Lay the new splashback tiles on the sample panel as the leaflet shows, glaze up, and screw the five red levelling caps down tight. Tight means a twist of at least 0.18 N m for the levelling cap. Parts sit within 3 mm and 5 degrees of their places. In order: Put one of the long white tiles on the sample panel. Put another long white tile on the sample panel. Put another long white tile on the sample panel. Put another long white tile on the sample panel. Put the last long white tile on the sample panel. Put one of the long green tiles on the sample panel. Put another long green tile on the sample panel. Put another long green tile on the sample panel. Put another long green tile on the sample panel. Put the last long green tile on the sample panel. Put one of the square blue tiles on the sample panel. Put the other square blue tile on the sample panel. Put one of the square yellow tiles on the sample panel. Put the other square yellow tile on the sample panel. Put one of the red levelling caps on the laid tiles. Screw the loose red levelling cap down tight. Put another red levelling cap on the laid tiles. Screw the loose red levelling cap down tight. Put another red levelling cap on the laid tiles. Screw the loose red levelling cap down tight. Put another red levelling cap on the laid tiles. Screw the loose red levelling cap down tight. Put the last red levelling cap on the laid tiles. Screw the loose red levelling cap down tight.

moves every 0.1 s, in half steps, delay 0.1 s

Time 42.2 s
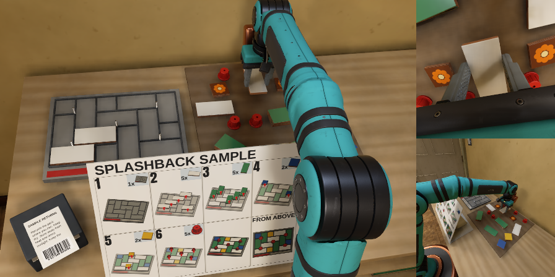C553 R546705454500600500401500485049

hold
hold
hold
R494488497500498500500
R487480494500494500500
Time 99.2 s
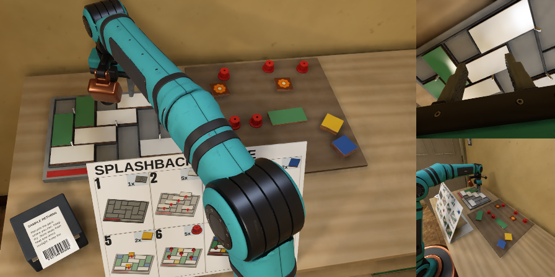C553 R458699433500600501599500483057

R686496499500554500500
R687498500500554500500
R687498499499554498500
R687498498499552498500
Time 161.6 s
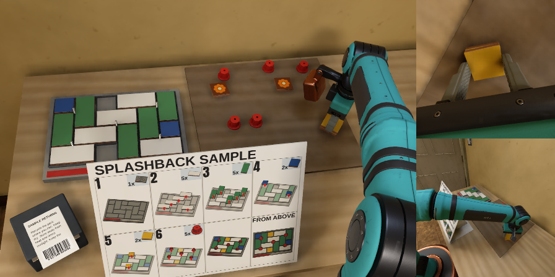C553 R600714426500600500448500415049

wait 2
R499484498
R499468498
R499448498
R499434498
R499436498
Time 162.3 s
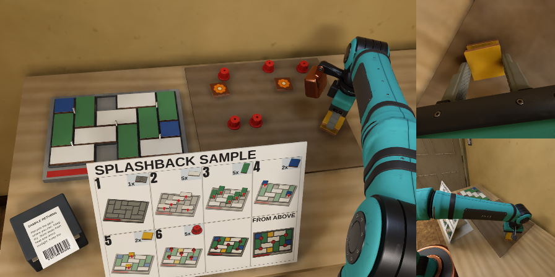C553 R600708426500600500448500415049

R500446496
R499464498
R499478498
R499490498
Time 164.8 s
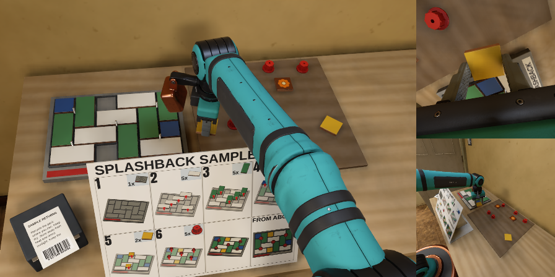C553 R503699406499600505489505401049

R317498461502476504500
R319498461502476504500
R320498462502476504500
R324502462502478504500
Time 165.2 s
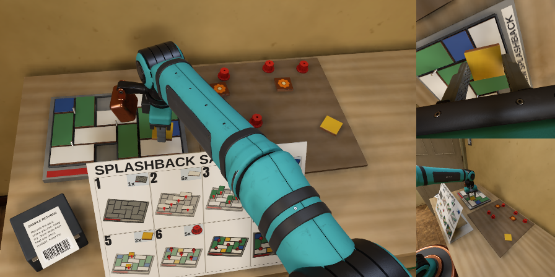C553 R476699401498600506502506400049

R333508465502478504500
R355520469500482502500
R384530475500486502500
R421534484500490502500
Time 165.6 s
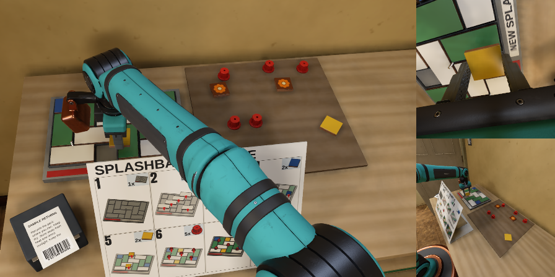C553 R452701396497600506512507401049

R455532490
R480520495
hold
hold
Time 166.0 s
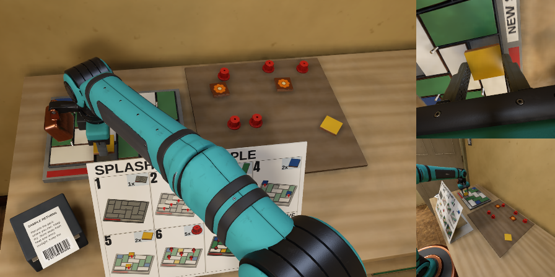C553 R446706395496600506515507401049

R502500498
hold
hold
hold
hold
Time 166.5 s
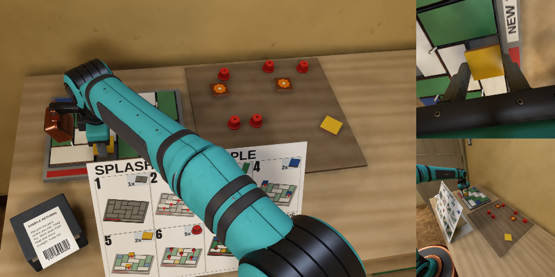C553 R446706395496600506515507401049

R504496501
R506496501
hold
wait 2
R502498498
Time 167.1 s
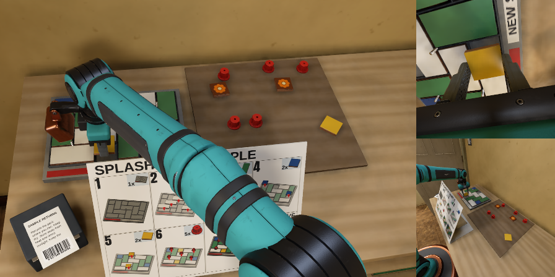C553 R446706395496600506515507401049

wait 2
R502506498
R502516498
R500526500
R500532500
R500528500
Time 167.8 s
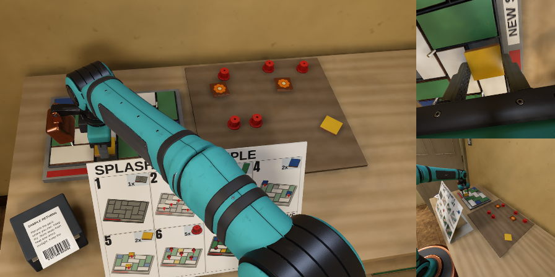C553 R446709395496600506515507401049

R502524498
R505514497
R505508497
R505502497501500496500
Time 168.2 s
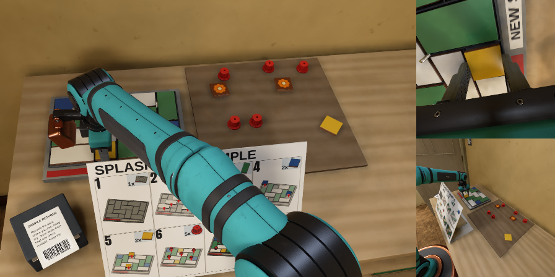C553 R446713395496600506515507401049

R502500498501500494500
R502500498501500494500
hold
R502498498
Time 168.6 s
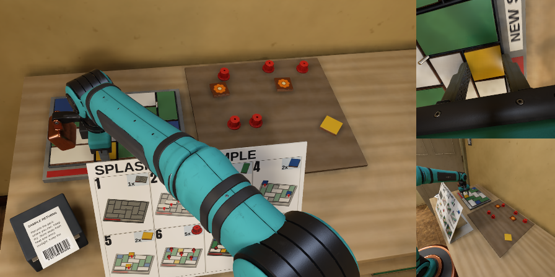C553 R446714395498600506515507401049

hold
hold
R502498498500500500515
R502498498500500500508
hold
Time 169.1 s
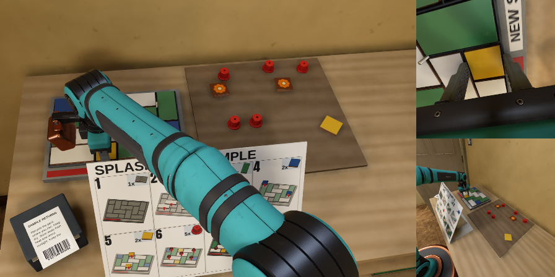C553 R446714395499600507515507401057

hold
R502492498
R502482498
R504464499
R508440501
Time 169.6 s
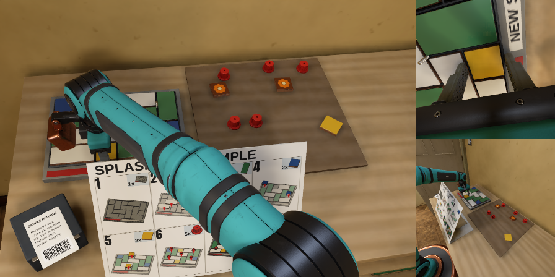C553 R446713395499600507515507401057

R534426505500504500500
R573424515500508500500
R616438523500514500500
R650460528498518500500
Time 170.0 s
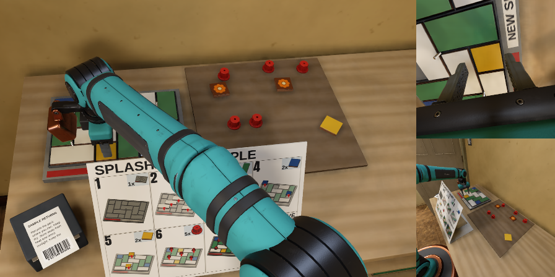C553 R452703396499600507513507401057

R667478532498522500500
R676490534498524500500
R678494534498524498500
R679496534498524498500
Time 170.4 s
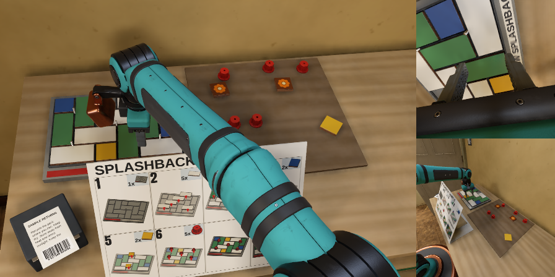C553 R477699401499600505501505400057

R680496534498522498500
R679498534498524498500
R681498535498524498500
R680500534498524498500
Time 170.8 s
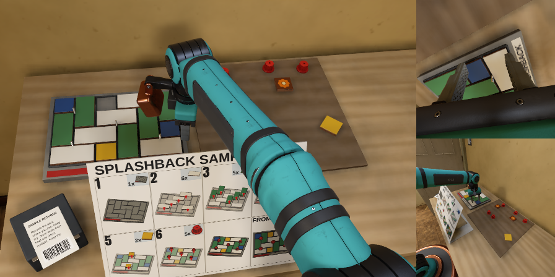C553 R504699407500600504489504401057

R680500534498524498500
R680500534498522498500
R680500535498522498500
R680498536500522498500
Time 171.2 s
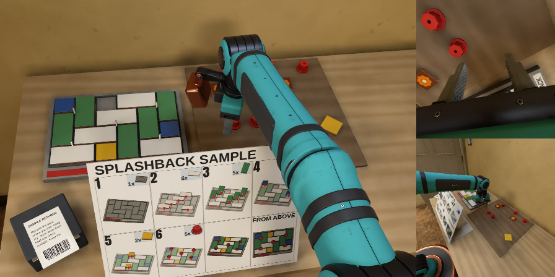C553 R531699412500600503477502403057

R678500536500524498500
R678498535499524498500
R679498534497524499500
R680498534497524499500
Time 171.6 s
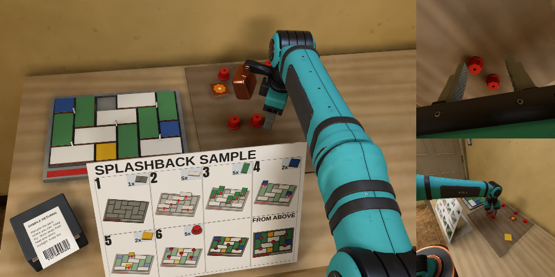C553 R559699418500600502465502406057

R677504534497522499500
R668508532499522498500
R650520529499520498500
R626530524499516498500
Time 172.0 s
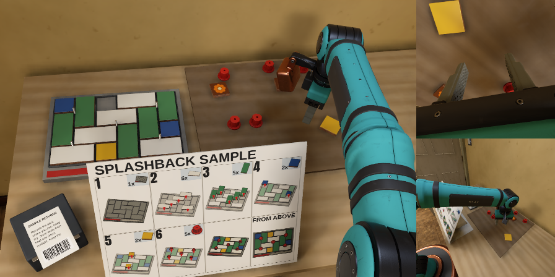C553 R585700423500600500454500411057

R591538517499512498500
R556536510
R528528504
hold
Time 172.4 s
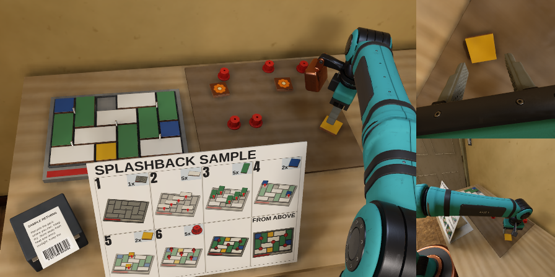C553 R599705426500600500448500414057

hold
hold
hold
R499498498
hold
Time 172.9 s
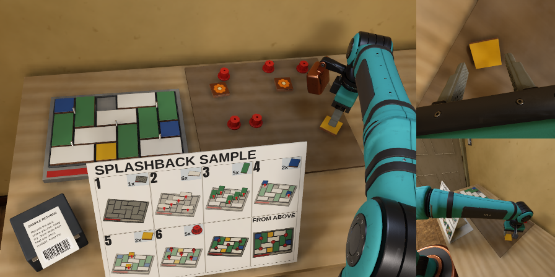C553 R600707426500600500448500414057

R496498498
hold
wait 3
R498508497500504500500
R498518497500506500500
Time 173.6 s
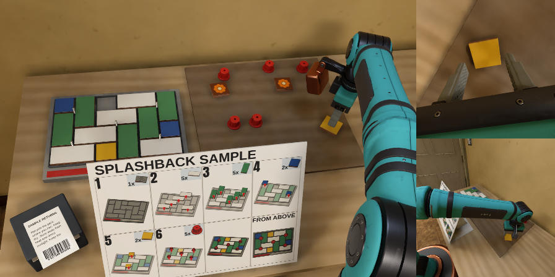C553 R600707426500600500448500414057

R496532498500506500500
R497538499500506500500
R499538498
R499532498
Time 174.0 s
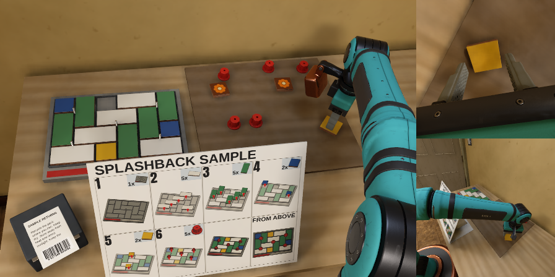C553 R600712426500600500446500416057

R498522497
R498514497
R499508498
hold
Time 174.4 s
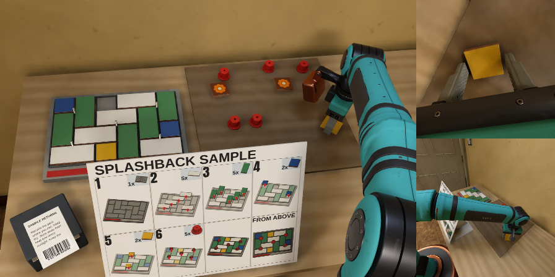C553 R600716426500600500445500417057

hold
R499498498501500502483
hold
hold
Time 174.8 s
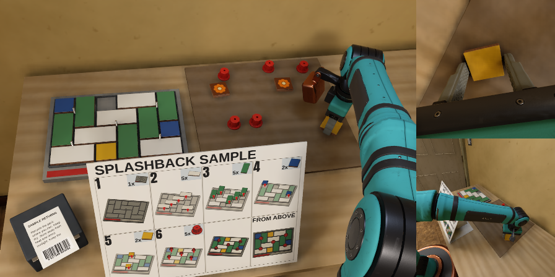C553 R600716426500600500445500416049

hold
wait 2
R499482498
R499468498
R501448497
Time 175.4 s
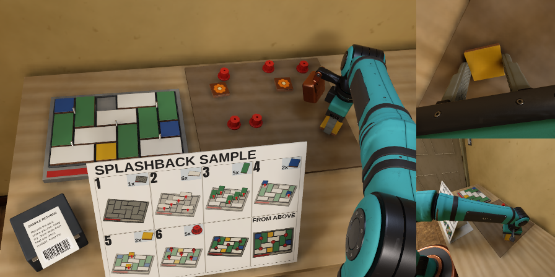C553 R600715426499600500445500416049

R499436496
R499436496
R499444498499500498500
R499462498
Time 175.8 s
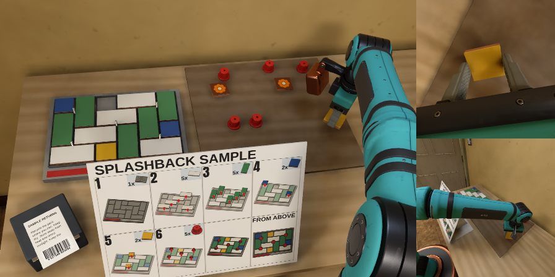C553 R600706426499600500445500416049

hold
hold
hold
hold
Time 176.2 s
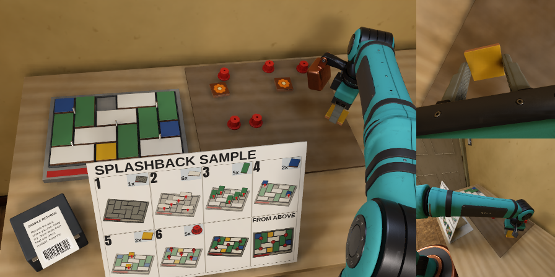C553 R600704426500600499445500416049

R493488497
R483480499500498500500
R457474500500494500500
R427472502501490502500
R389476505499486503500
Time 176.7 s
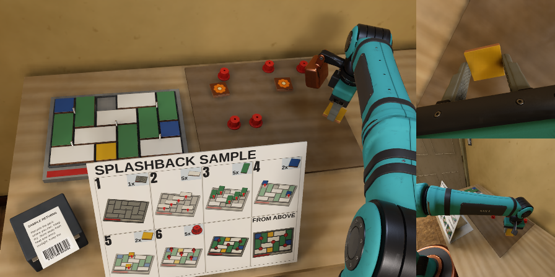C553 R595701426500600499447500415049

R359482508499482503500
R333488509499478503500
R320494511499476503500
R314496508497476504500
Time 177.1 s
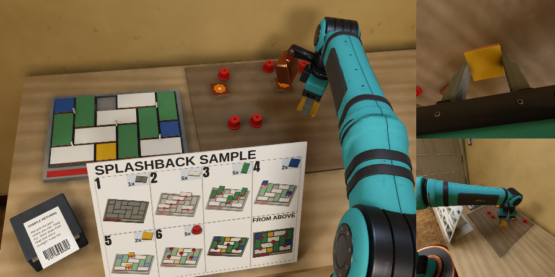C553 R572699428499600499456499410049

R311496510497476504500
R309496509497474503500
R309496509497474503500
R310496511498474505500
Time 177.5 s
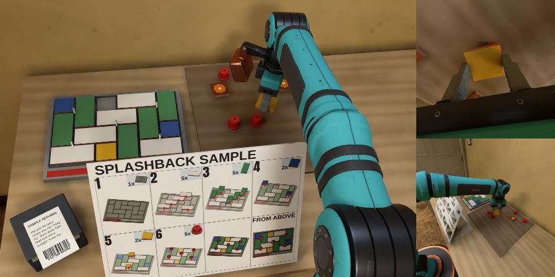C553 R543699430499600497469497405049

R310498510497476505500
R311498510499476504500
R310498510499476502500
R310498510498474502500
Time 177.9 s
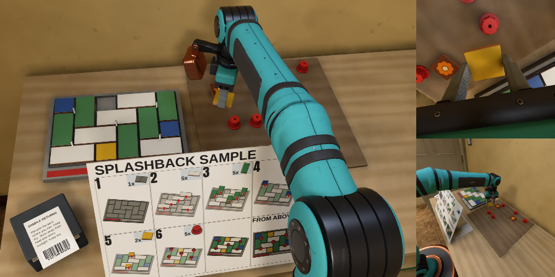C553 R514699432498600496481495402049

R309496510496474503500
R309498510497474505500
R310498511497476504500
R312498510498476504500
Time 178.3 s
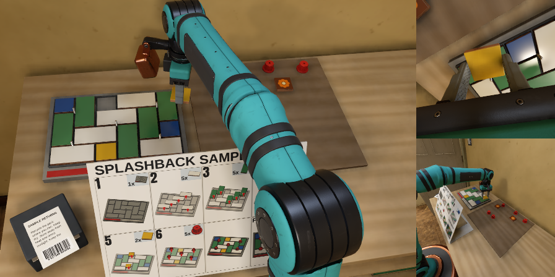C553 R485699434498600494495494400049

R312498510498476502500
R316502510498476502500
R324508510498476502500
R349522509498480502500
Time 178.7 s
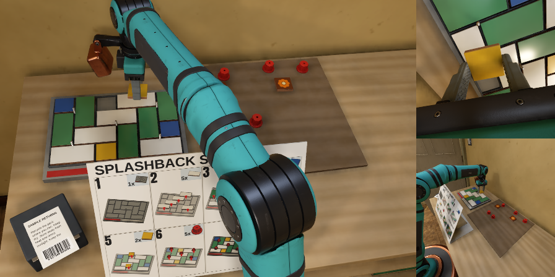C553 R457699435498600492508492401049

R379532507498484502500
R419536504498488502500
R453532502
R480522501
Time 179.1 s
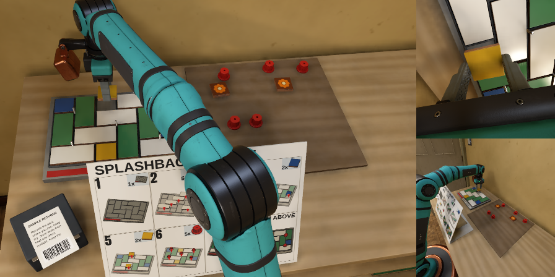C553 R441705436498600491515491402049

hold
hold
hold
hold
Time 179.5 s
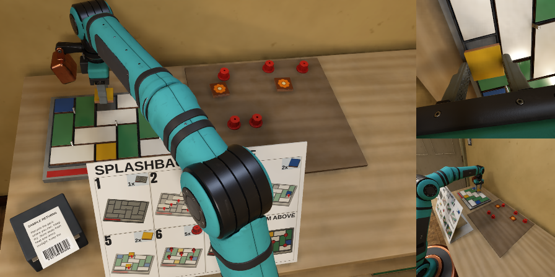C553 R439706436498600491516491402049

hold
hold
hold
R506496499
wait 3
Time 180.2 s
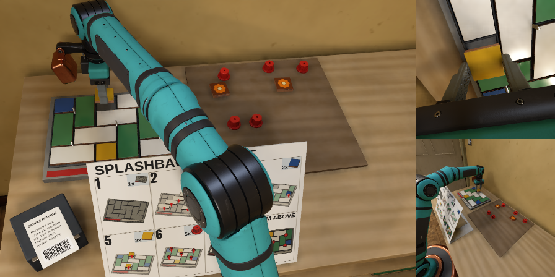C553 R440706436498600491516491402049

hold
R502506498
R502516498
R500526498
R500532498
R500528498
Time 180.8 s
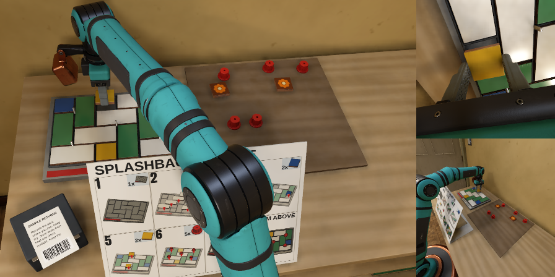C553 R440709436498600491516491402049

R502522498
R504514501
hold
R504502501501500496500
